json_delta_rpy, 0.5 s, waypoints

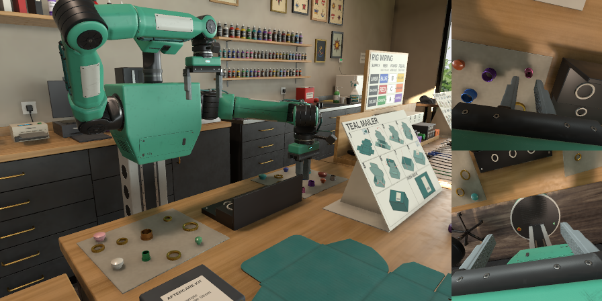R 346 40 1193, 0 0 -100, 0 -100 0, 110. L 583 268 914, 0 0 -100, 2 -100 0, 27. Base. Camera 1181 -542 1250, -76 61 -24, 63 78 -2

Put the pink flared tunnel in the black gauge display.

{"right": {"position": {"x": -0.6, "y": 0.3, "z": 0.1}, "rotation": {"roll": 0.1, "pitch": 0.0, "yaw": 0.0}}, "left": {"position": {"x": 5.8, "y": -1.3, "z": -34.0}, "rotation": {"roll": -0.1, "pitch": -0.4, "yaw": 0.0}}}
